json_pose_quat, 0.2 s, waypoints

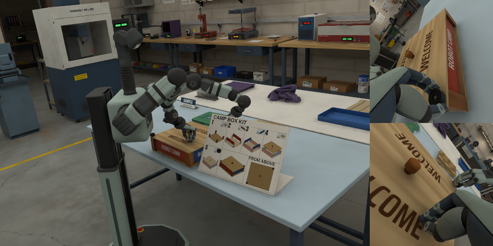R 318 75 905, 1 0 -100, 82 57 1, 0, tips 9 35 102, 19 39 104, 4 42 105, -9 35 51. L 527 160 909, -1 1 -100, 99 -17 -1, 23, tips 13 -20 104, 20 -56 106, 6 -56 106, -9 -36 47. Base. Camera 480 -1580 1613, -10 93 -34, 99 7 -10
{"right": {"position": [0.318, 0.075, 0.905], "rotation": [0.002, 0.462, 0.887, 0.003], "gripper": 0.000, "thumb": [0.009, 0.035, 0.102], "index": [0.019, 0.039, 0.104], "middle": [0.004, 0.042, 0.105], "ring": [-0.009, 0.035, 0.051]}, "left": {"position": [0.527, 0.160, 0.909], "rotation": [0.004, -0.764, -0.645, 0.000], "gripper": 0.023, "thumb": [0.013, -0.020, 0.104], "index": [0.020, -0.056, 0.106], "middle": [0.006, -0.056, 0.106], "ring": [-0.009, -0.036, 0.047]}, "base": [0.000, 0.000, 0.000]}

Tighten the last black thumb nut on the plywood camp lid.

{"right": {"position": [0.317, 0.074, 0.903], "rotation": [0.000, 0.462, 0.887, 0.001], "thumb": [0.009, 0.036, 0.100], "index": [0.021, 0.039, 0.105], "middle": [0.004, 0.044, 0.105], "ring": [-0.009, 0.035, 0.050]}, "left": {"position": [0.526, 0.160, 0.910], "rotation": [0.003, -0.762, -0.648, -0.001], "gripper": 0.026, "thumb": [0.013, -0.019, 0.104], "index": [0.020, -0.057, 0.106], "middle": [0.005, -0.057, 0.106]}}
